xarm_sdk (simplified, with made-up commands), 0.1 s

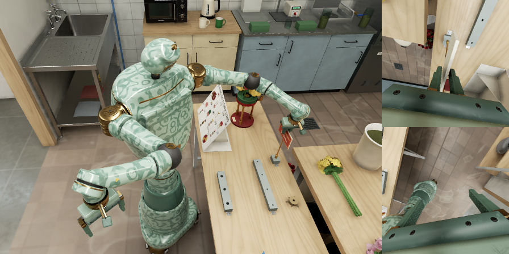R 332 -485 1313, 0 0 -100, 0 -100 0, 110. L 462 562 1068, -18 16 -97, -65 -76 0, 18. Base. Camera 790 -587 2118, -49 52 -70, 72 70 2
right.set_servo_cartesian([332.3, -484.8, 1312.7, 179.9, 0.2, 0.0])
right.set_gripper_position(850)
left.set_servo_cartesian([462.0, 561.6, 1067.6, 179.9, 13.9, -40.8])
left.set_gripper_position(140)
base.move(0.0, 0.0, 0.0)

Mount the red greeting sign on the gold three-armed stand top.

right.set_servo_cartesian([332.5, -484.9, 1312.6, 180.0, 0.2, 0.0])
left.set_servo_cartesian([462.6, 561.4, 1067.6, 179.9, 13.8, -40.8])
left.set_gripper_position(2)
